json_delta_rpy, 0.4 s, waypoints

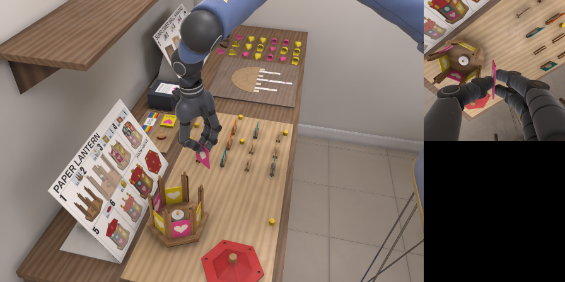R 769 -4 1062, -11 -4 -99, -60 -79 10, 0, tips 0 -11 176, 15 9 178, -15 9 177. Base. Camera 550 764 1742, 18 -75 -64, -97 -25 1

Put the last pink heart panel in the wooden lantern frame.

{"arm": {"position": {"x": 18.1, "y": 37.7, "z": -21.7}, "rotation": {"roll": 0.5, "pitch": 0.1, "yaw": 4.5}, "thumb": {"thumb_x": 0.0, "thumb_y": 12.1, "thumb_z": -5.3}, "index": {"index_x": 0.0, "index_y": -8.8, "index_z": -3.8}, "middle": {"middle_x": 0.0, "middle_y": -9.7, "middle_z": -3.9}}, "base": {"forward": -0.5, "left": 0.6, "turn_left": 0.0}}
